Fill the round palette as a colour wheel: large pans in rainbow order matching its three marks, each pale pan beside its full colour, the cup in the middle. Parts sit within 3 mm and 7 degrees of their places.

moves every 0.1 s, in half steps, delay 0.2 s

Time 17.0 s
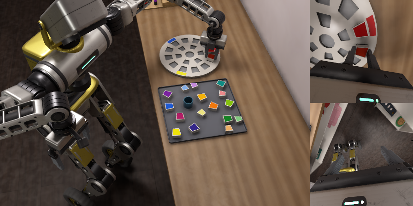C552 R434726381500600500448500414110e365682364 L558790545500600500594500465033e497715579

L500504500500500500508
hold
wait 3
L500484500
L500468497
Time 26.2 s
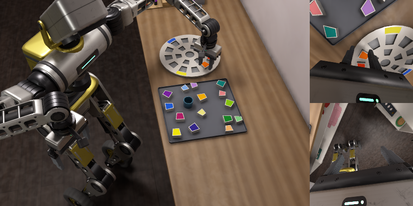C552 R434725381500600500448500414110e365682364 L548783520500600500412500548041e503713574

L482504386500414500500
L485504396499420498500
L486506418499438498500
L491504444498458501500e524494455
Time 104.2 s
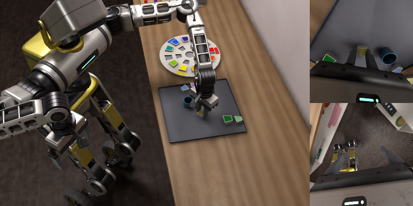C552 R434726381500600500448500414110e365682364 L541792465500600500433501574026e525709530

L500450500
L500454503500498500500
L498470517500486500500e494482519
L493488535500472500500e491484534
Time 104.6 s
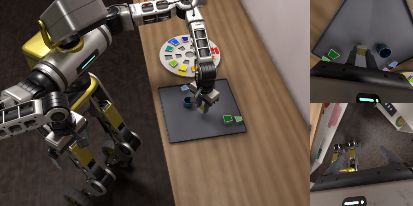C552 R434726381500600500448500414110e365682364 L541782466500600499432501573026e524705533

L490498560500456500500
L488500581501440502500
L486498595501426502500
L485500604500418500500
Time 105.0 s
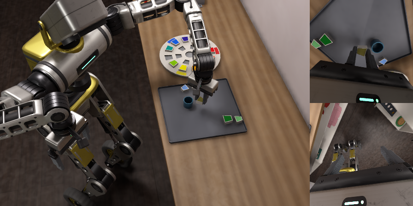C552 R434726381500600500448500414110e365682364 L539780478500600500412501547026e521703545

L483500608500416500500
L484500609501416502500
L484500609501416502500
L484500609501416502500
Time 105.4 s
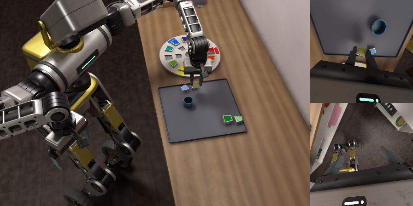C552 R434725381500600500448500414110e365682364 L535780502500600499401500486026e509708567

L483502608500416500500
L484506606502418499500
L484508599503424500500
L486510588501432502500e423540534
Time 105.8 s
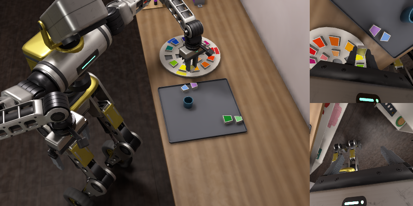C552 R434726381500600500448500414110e365682364 L532781526501600499430500429026e489717584

L490512567501450502500
L495510544500466500500
L497506522502482499500
hold
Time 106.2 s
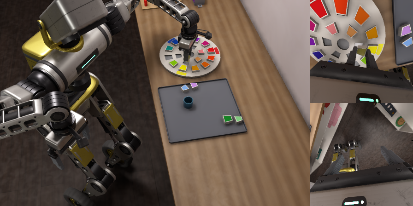C552 R434725381500600500448500414110e365682364 L529783541500600500463500407026e476723590

L500500500
hold
L500502500
L500516500
L499532498
